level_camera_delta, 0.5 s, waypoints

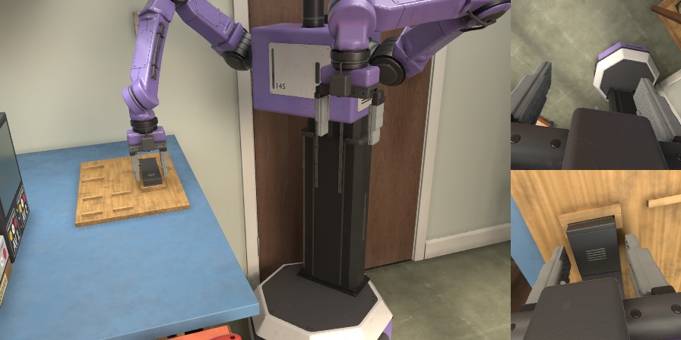R -300 480 1181, 1 100 -1, -96 0 -28, 63. L 161 276 848, 0 100 0, -81 0 59, 94. Camera 526, -1 38 93, 100 4 0

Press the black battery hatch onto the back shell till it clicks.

R500482500499500499501 L499500500
